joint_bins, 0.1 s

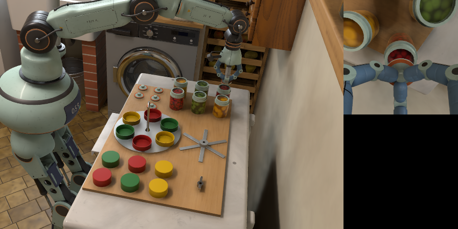R joints -17 63 36 -1 76 -73, 666 203 123, 0 1 -100, 0 100 1, 10, tips 0 -12 131, 12 6 131, -11 6 132. Torso joints 314. Base. Camera 632 -1138 885, -10 80 -59, 98 18 8

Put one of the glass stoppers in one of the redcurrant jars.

128 127 131 128 125 128 0 128 128 128 128 128 128 128 128 128 128 128 128 128
